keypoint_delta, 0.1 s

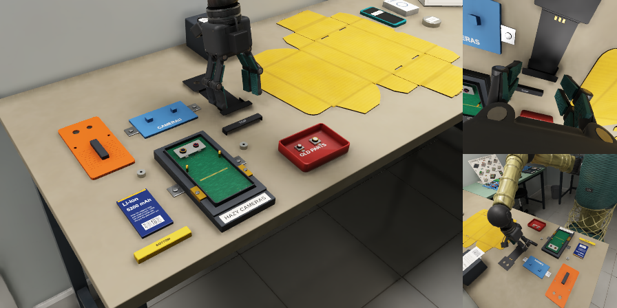R 13 497 788, 14 97 -18, 81 -1 58, 74. Base. Camera 536, 1 64 77, 100 -1 0

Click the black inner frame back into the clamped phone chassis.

R502505499504500506491501496 B500500500
